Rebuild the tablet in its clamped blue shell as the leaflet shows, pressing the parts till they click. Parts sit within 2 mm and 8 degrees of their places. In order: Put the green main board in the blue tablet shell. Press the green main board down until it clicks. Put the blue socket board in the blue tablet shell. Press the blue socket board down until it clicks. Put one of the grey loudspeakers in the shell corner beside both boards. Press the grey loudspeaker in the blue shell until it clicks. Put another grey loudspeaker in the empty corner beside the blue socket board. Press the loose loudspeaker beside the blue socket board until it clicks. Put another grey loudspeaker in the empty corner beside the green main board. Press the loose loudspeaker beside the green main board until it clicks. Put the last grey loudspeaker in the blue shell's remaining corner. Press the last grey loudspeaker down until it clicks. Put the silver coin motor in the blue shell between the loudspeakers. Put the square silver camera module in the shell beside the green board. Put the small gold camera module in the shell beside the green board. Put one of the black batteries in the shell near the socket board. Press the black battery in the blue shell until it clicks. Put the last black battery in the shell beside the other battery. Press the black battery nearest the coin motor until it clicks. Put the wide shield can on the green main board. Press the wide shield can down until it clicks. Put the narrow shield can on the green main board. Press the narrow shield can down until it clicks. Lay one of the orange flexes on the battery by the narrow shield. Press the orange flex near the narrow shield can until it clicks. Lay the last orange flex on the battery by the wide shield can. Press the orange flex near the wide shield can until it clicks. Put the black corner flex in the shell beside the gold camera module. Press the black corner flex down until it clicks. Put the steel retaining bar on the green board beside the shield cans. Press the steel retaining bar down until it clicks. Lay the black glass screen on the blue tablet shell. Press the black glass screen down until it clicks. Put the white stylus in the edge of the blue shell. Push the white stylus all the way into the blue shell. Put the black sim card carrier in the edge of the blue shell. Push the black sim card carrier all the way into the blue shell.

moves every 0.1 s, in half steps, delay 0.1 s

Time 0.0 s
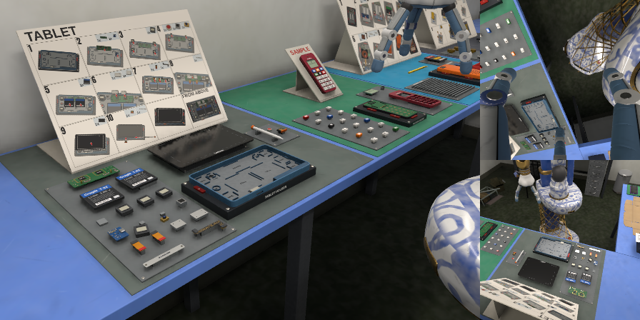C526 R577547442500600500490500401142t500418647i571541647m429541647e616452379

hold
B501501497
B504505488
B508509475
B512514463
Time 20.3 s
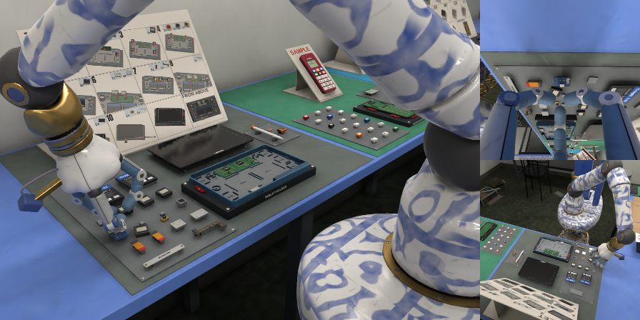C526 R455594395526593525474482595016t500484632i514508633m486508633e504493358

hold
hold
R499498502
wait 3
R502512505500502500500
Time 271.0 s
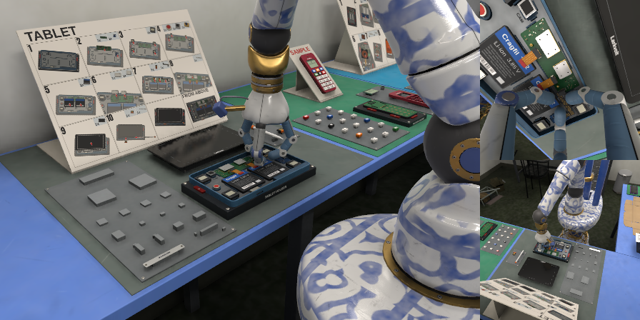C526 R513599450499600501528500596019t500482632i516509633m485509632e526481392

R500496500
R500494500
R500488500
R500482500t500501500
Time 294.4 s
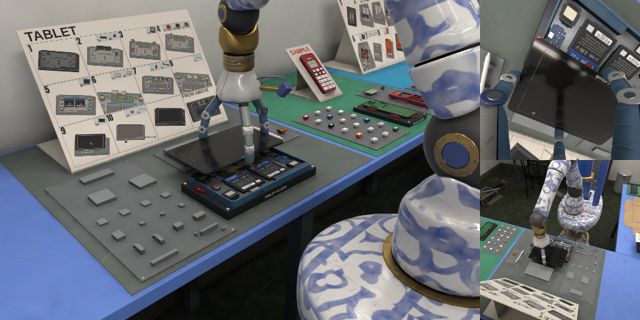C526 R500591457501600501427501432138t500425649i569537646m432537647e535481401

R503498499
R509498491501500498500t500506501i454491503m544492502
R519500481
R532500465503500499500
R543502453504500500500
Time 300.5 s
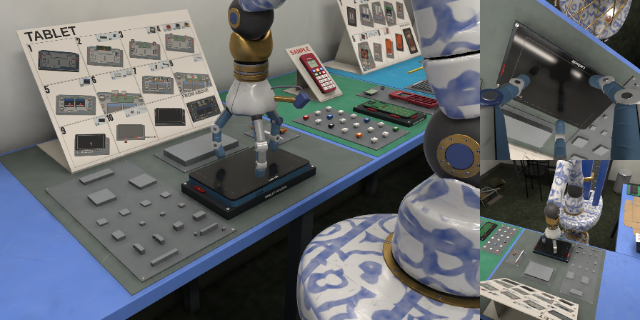C526 R506590438502600501427502432104t500439647i551530647m448530647e542473389

hold
R500508500
R502516501497502501500
R502520501
R500520500
R498518499
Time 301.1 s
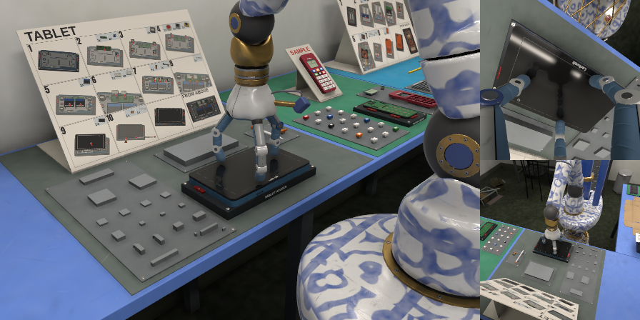C526 R506593438501600500427501432104t500439647i552530647m448530647e541474391

R500520500
R500526500i500501500
R500530500
Rt500501500m499500501
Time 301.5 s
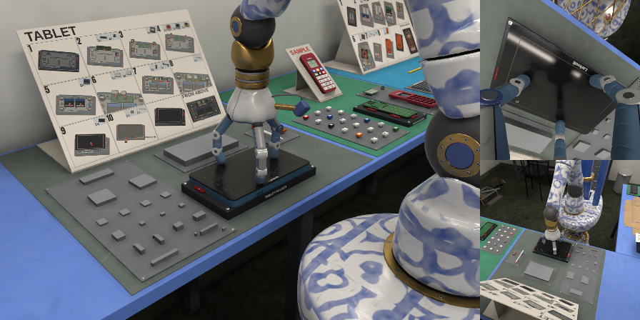C526 R506594438500600500426500432104t500439647i552529646m449530646e541474392

hold
R500520500i499501502
R500510500i499502502
R500498500t500502500i499502502
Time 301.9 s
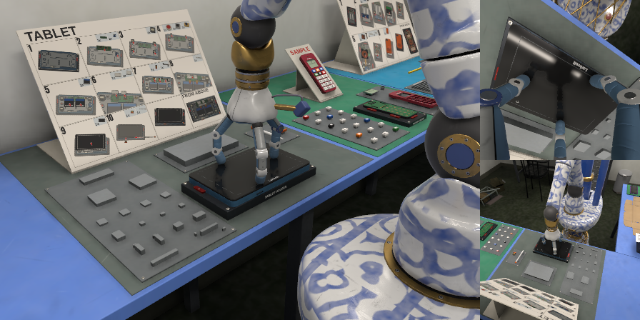C526 R506594438500600500427500432104t500439647i552530646m449530646e541474391

R500486500
R500478500t500501500m498500501
R500478500t500499500i500499500m500500501
R500488500m501500500
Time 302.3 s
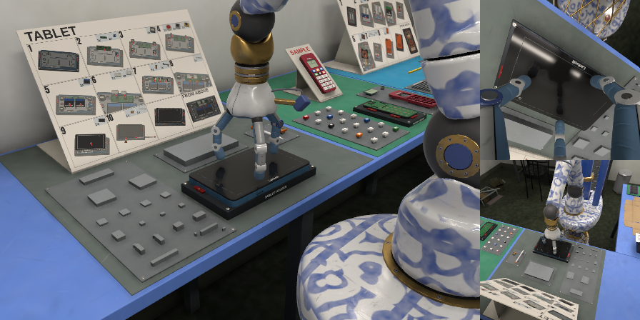C526 R506590438501600500427501432104t500441647i552531647m447530647e542473389

hold
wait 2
R501500503t500503500i499499499m501499499
R503502508500504500500t500508500i494496499m506496499
R502502517500510500500t500512500i491494500m510494500
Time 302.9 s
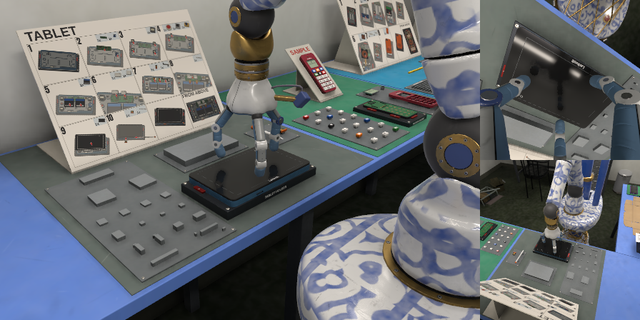C526 R506590438501600500427501432103t500440647i551530647m449530647e543473389

R505502525500514500500i490494500m511494500
R506504535500520500500t500506500i489494498m511494498
R507504542500524500500t500504500i490494494m510494493
R508504554502528501500t500506498i490494491m510494490e482514522
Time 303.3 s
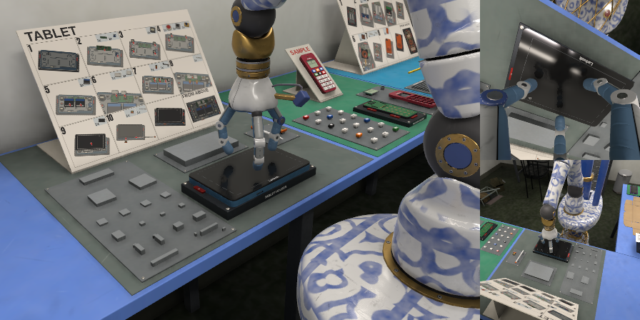C526 R507590443501600500420501440079t500452647i541524646m460523646e541474392

R510504562502532501500t500510492i489493488m511494488
R512506567500538500500t500512489i490494491m510494492
R513508570500540500500t500512489i490495495m509495496
R513508570502540501500t500510493i491495499m508495499
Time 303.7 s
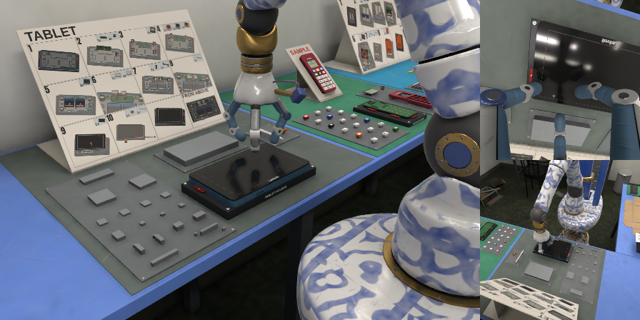C526 R510591457501600499407501463048t500464638i526515634m474515633e537480400

R513506570502538501500t500507496i495497499m505497499
R515506571502538501500t500505498i495497499m505497499
R513506570501538503500t500504499i496497499m504498499
R511506565501536503500t500505500i496498500m504498500
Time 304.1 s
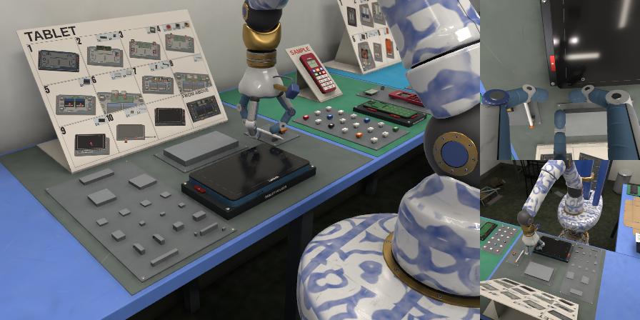C526 R513593472501600500400501491031t500473632i519511633m481511632e534486409

R510506559502532501500t500505500
R509504552500528500500t500504500
R510504546500526500500t500504500
R508504540502522501500t500503498i494496496m506496496
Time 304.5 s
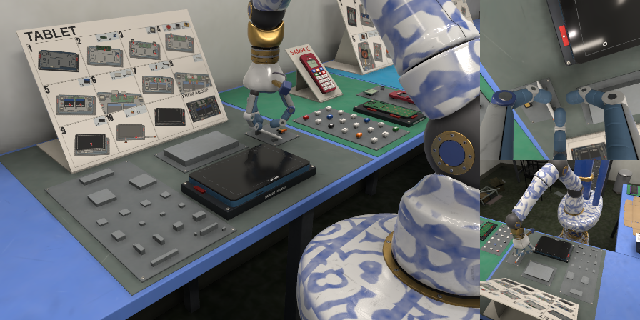C526 R515594484500600499401501513023t500479632i516509633m484509633e533492416

R505502534502518501500t500501500i500499500m499500500
R504502527502514501500t500501500i501500500m499500500
R505502521500512500500i503502502m497502502
R503502515500508500500
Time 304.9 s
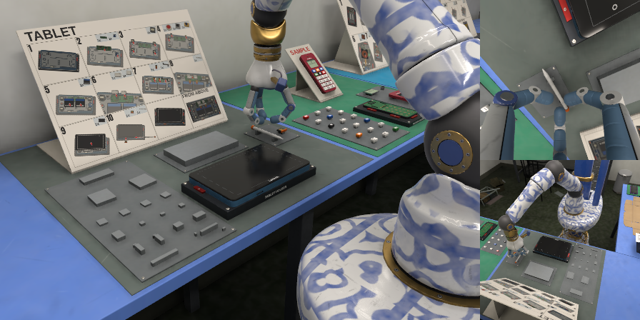C526 R516595490500600500403500526020t500481632i515508632m485509632e533496420

R502500510500506500500
hold
R502500501
hold
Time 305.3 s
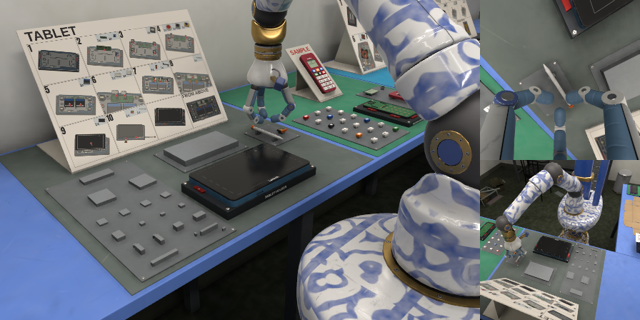C526 R516595492500600500404500529021t500481632i516509633m484509633e533497421

hold
R501512498
R502522496502500501500
R504528497
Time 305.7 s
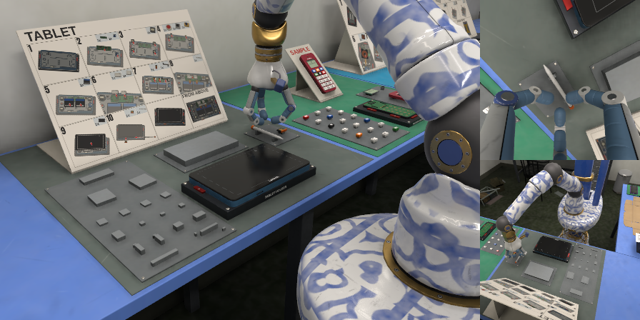C526 R517597492500600500404500529021t500481632i516509633m484509633e532498421

R503526499
R501524498
R498518499
R500510500
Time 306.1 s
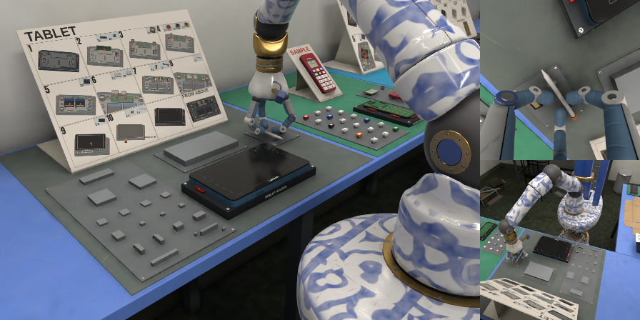C526 R517602491500600500404500529021t500481632i516509633m484509633e532499422

hold
hold
Rt500503500i498499500m502499500
Rt500505500i496498500m504498500
hold
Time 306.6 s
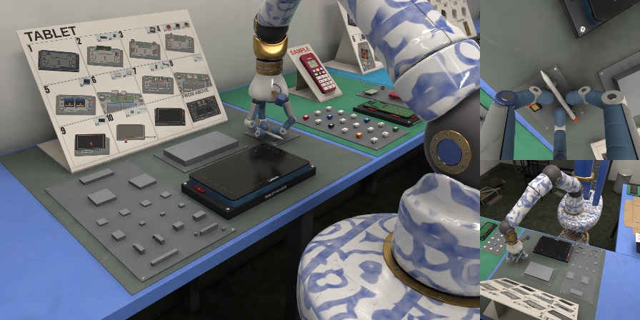C526 R517603492500600500404500529019t500483632i515509633m485509633e532499422

Rt500504500i496497500m504497500
Rt500504500i496497500m504497500
Rt500504500i496497500m504497500
Rt500504501i500500499m505498500
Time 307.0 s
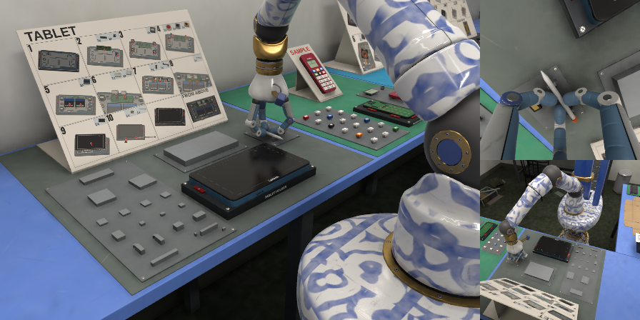C526 R517602492500600500404500529009t500488632i511506633m489506633e532499422

Rt500504500i500500499m505498500
Rt500505500m505498500
Rt500506499m505498499
Rt500501499i497499499m502499498
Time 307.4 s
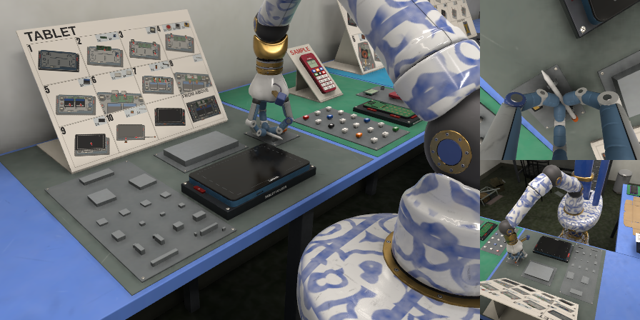C526 R517602492500600500404500529004t500492634i512507633m493504634e532499422

Rt500502497i495497497m505498496
Rt500503496i493496495m506497494
hold
Rt500504498i494497497m505498497
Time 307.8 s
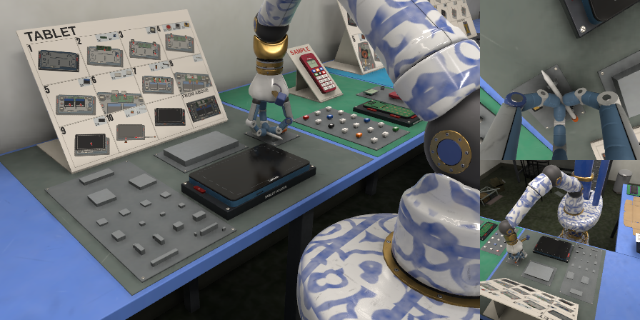C526 R517602492500600500404500529003t500491632i511507632m493503633e532499422

Ri495497497
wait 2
R498492499
R498482499
R501466498
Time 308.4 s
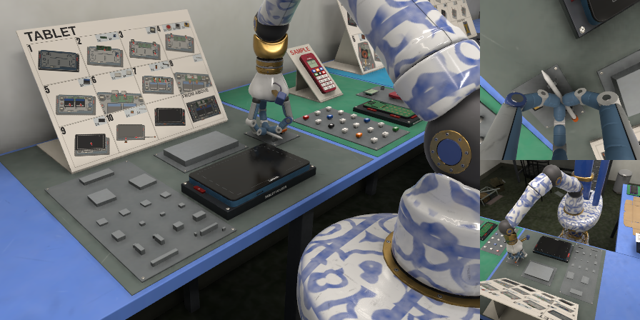C526 R517601492500600500404500529003t500492633i511507632m493503633e532499422

R506458497500506500500t500503498
R515468485500520500500
R525486475498534499500
R541496461498552499500e498472470
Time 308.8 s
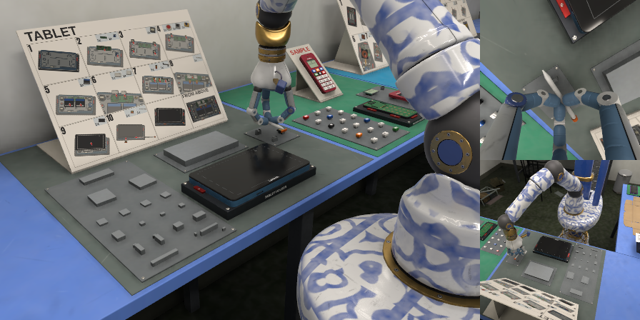C526 R519595489500600501408500538003t500492633i511507632m493503633e533495419

R551498450498568499500m505498496
R557500442500580500500
R562500438498586499500
R563500436498586499500
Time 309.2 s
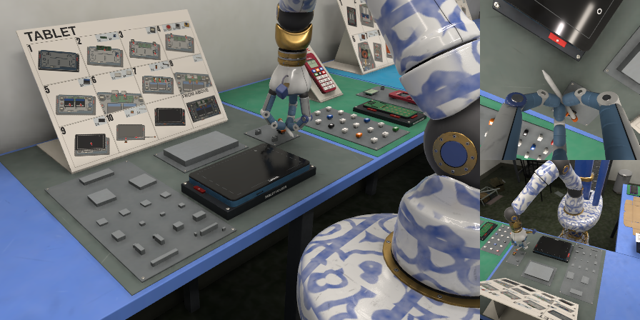C526 R531595477500600501444499583003t500492633i511507632m493503633e534486409

R562500438499584497500
R560502441498580499500
R556502446498576499500
R547500454498564499500e498486474
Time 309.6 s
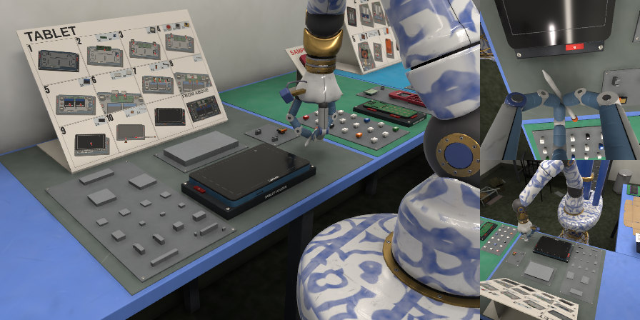C526 R544595464500600501500499600003t500492633i511507632m493503633e537480401

R536500462498550499500
R522510471498534499500
R510520476498522499500
R499522484499510497500m505498497
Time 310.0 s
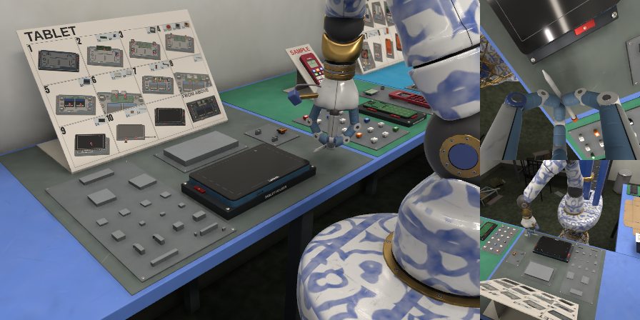C526 R549597458501600501528499596003t500492633i511507632m493503633e536479399

R494518490
R496510495
R498504499500500500500
R500500500
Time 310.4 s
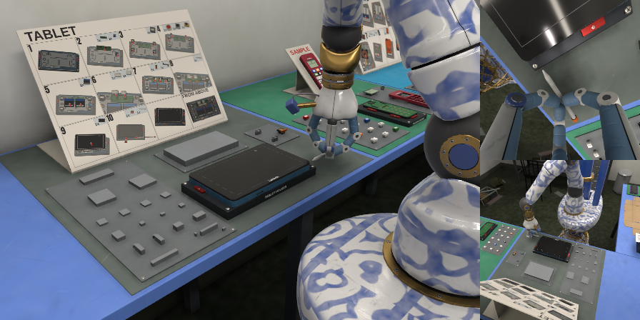C526 R548599456501600501529499596003t500492633i511507632m493503633e535480399

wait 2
R497500494
R491502486
R487502482500498500500
R487502482
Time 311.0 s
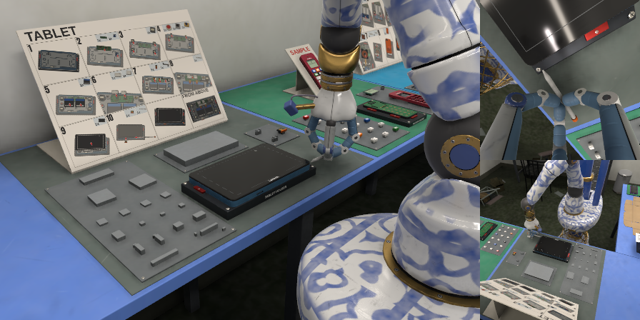C526 R546600454501600501529499596003t500492633i511507632m493503633e535479398

R487500486
R487500486
R485500485
R483500484499500502500
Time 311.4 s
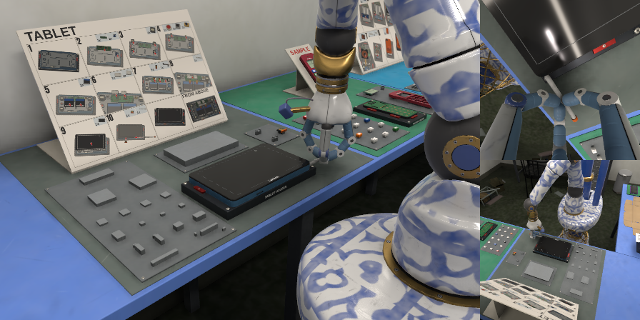C526 R543600451501600501528499596003t500492633i511507632m493503633e534478395

R483500484
R482500482
R482500484
R484500487i496497498
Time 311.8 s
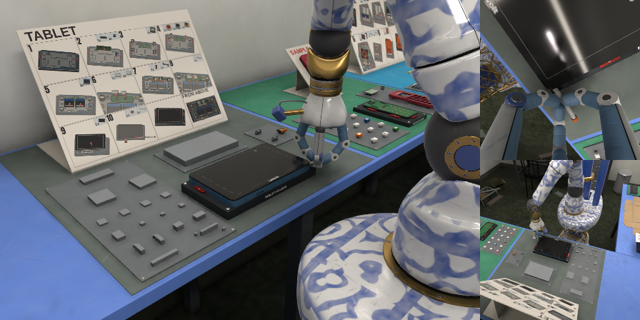C526 R540600448501600501528499596003t500492633i511507632m493503633e534477393

R490500493t500500499i498499499m501500498
R497500496t500494499i502501499m495504499
Rt500490500i505503500m491506500
Rt500489501i505503500m491506500
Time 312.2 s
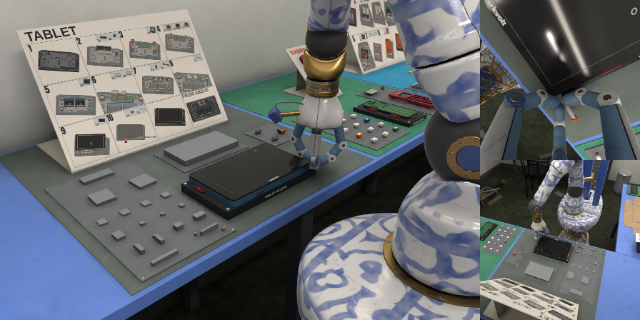C526 R539600447501600501528499596010t500487632i513508632m490506632e534477392

Rt500491501
Rt500494500
Rt500496500
Rt500500499
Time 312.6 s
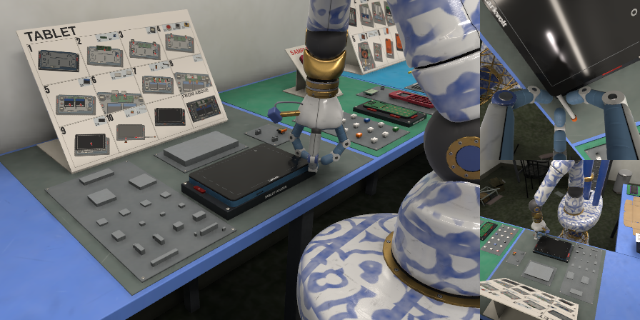C526 R539600447501600501528499596024t500478633i517510633m483509632e534477392

Rt500502500
Rt500503500
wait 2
R500488500t500501500
R502478501500498500500t500497500i503501500m497502500
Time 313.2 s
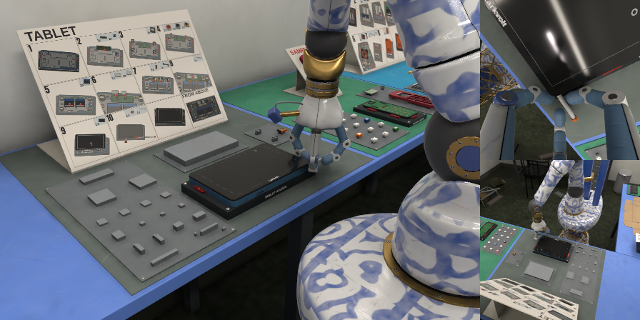C526 R539599447501600501528499596023t500480633i517510633m483509632e534476391

R504476505495490504500t500491500i508504500m493505500
R506482510490482511500
R510488515486474518500m495503500
R514494516483466523500
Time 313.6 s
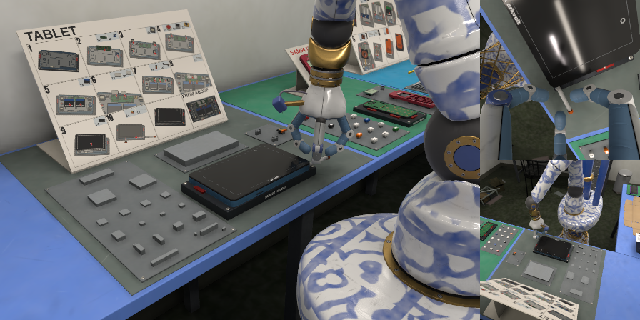C526 R540595448494600495517506598039t500472633i524513633m477514632e538476394

R515496519483462527500
R515496519484464530500
R514498516487466529500
R512498515489470526500t500501500
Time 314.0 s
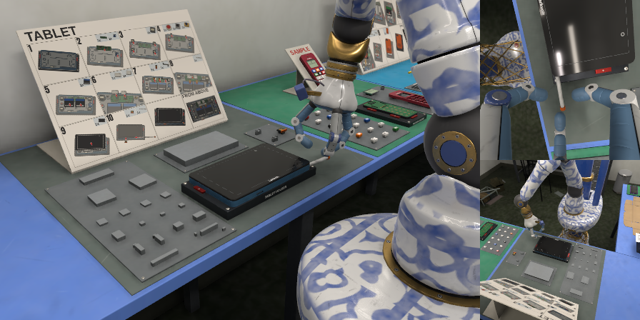C526 R542595451478595480488518598040t500471633i524514633m476514632e544479405

R510498512492478519500
R505498507495486513500
R503500504
hold
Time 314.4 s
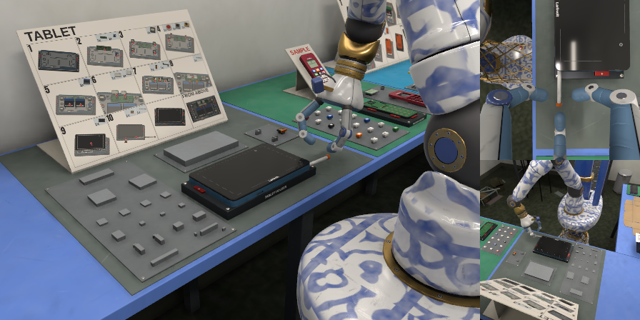C526 R543594453471592473475520595040t500472633i524514633m476514632e547482411

hold
hold
R501510498
R502520496
R500520496
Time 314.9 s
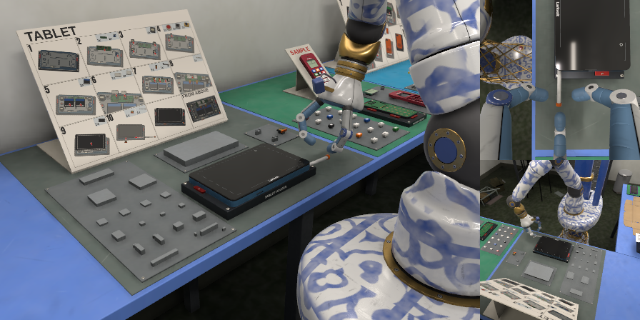C526 R543596453471592473475520595040t500472633i524514633m476514632e547483412

R497514494
R493508492
R489502490
R485498490
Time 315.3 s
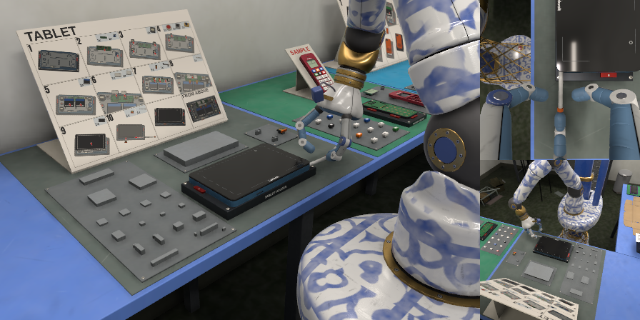C526 R543599451471592473475520595040t500472633i524514633m476514632e546483412

R485496490
R485496490
R484496487
R482498484
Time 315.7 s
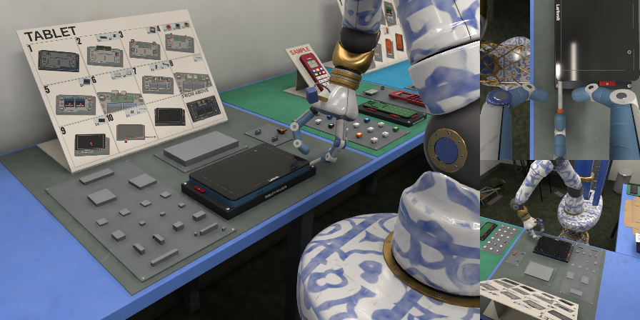C526 R539598449471592473475520595040t500472633i524514633m476514632e545482410

R481498481
R481498481
R481498481
R481500481e489496487
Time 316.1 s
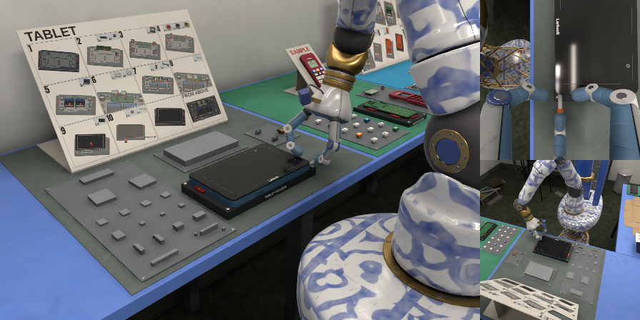C526 R535598445471592473475520595040t500472633i524514633m476514632e545480407

R482500484
R484500487
R489498490
R492500494
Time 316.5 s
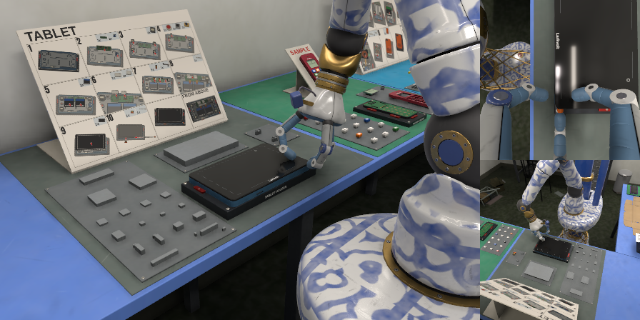C526 R532598442471592473475520595040t500472633i524514632m476514632e543479405

R492500494
R494500495
hold
R496502495m505497499
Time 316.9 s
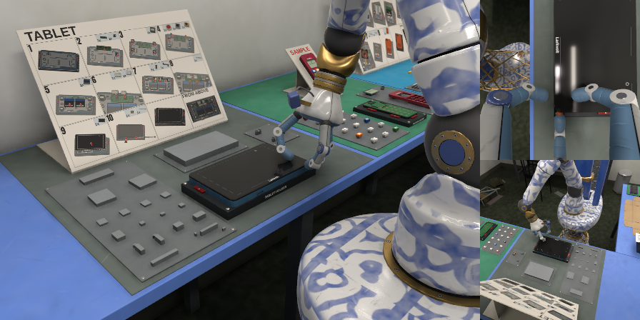C526 R531597442471592474475520595042t500472633i524514632m472516633e543479404

Rm506497499
hold
Rm507496499
Rm508496499
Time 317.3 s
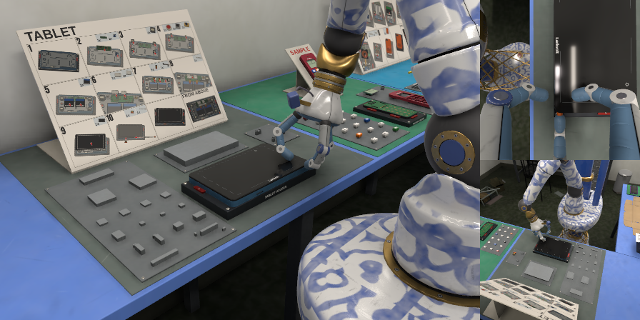C526 R531597442472592474475519595042t500472633i524514632m472516633e543479404

hold
Rm509496498
R497500496m509495498
R504494502m510495497
R508486506499498502500
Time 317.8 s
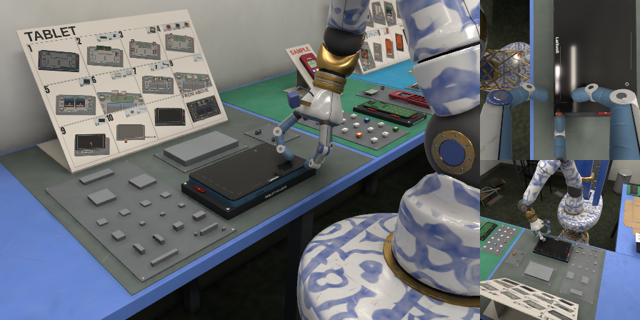C526 R531597442472592474475520595042t500472633i524514632m473515634e543479404

R505476512m510495496
R499472520503496499500t500503500i497499500m504498498
R494482542509488496500t500505500i496498500m497501501
R490496567514482494500i496498500
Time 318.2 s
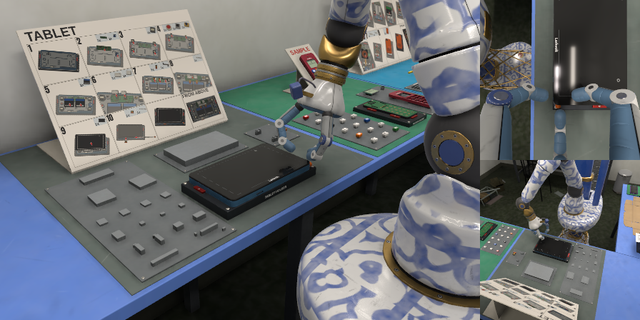C526 R532593445472593474473518594034t500474633i523513633m482511631e543479403

R487504595520476492500t500502499i496498498m504497499
R483506613523470490500t500508495i487493492m515491492
R481506623525468486500t500502498i496498498m504498498
R479508622525468486500t500508496i489494494m508495494
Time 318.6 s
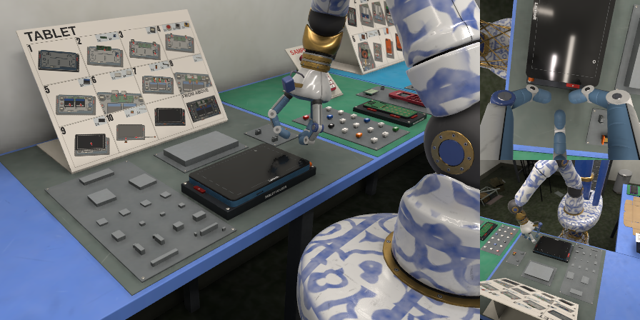C526 R529593466483597483456508589019t500480630i515509629m487508629e538486412

R481508614525468486500t500496503i506503505m492505505
R485506603523472487500
R488504584517478489500
R491504565514482491500
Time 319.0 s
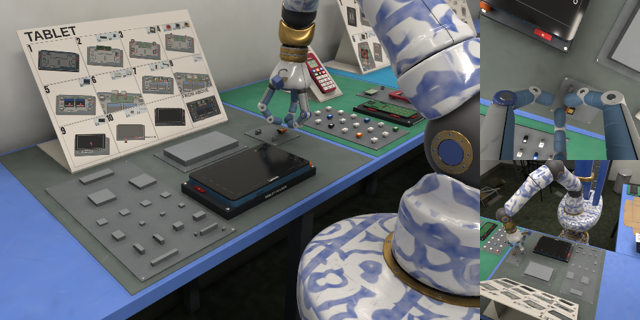C526 R526595489495600495438501578025t500479632i517510632m482510632e533497420

R495504545510488494500e485528515
R497502528506492497500
R497500514
hold
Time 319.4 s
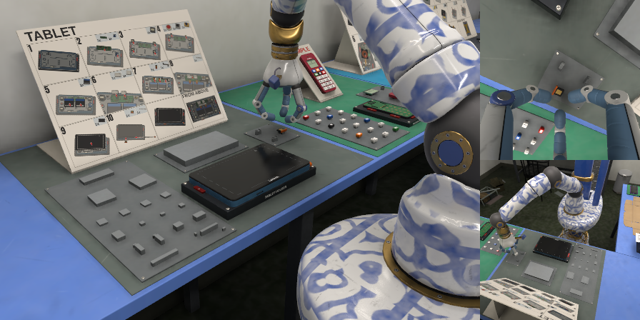C526 R525595497500600499432500573029t500477633i519511633m480511633e531501423

hold
R501502498
R502512496
R505522496503498499500
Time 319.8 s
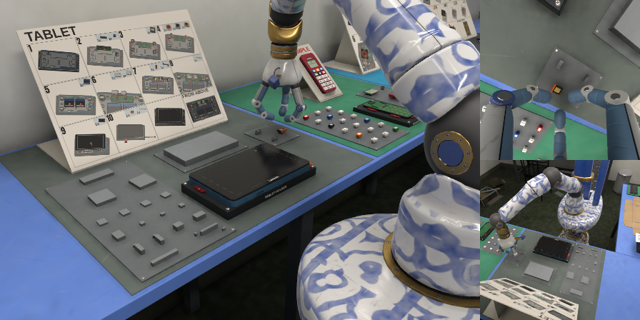C526 R525596498500600500432500573029t500477633i519511633m480511633e531501423

R505528496501496498500
R503526495
R501524498
R500518500502500501500
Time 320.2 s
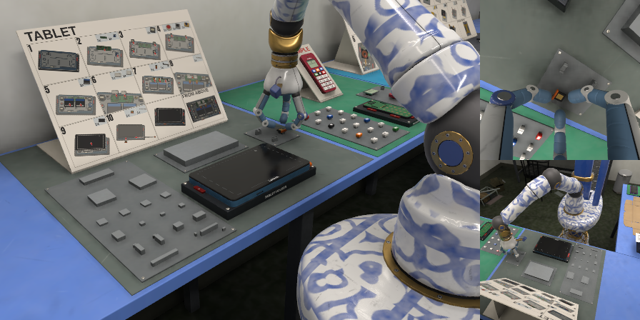C526 R526601497501600500430500572029t500477633i519511633m480511633e531502424

R502510501
hold
hold
Rt500503500i497499500m503498500
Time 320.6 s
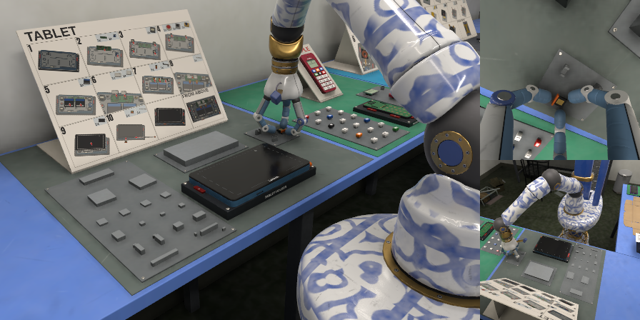C526 R526603497500600501430499572029t500477633i519511633m480511633e531503424

Rt500509500i495497500m507496500
Rt500510500m509495500
Rt500504500i495497500m505497500
Rt500503500i495497500m504497500
Rt500499499i498499498m502499498
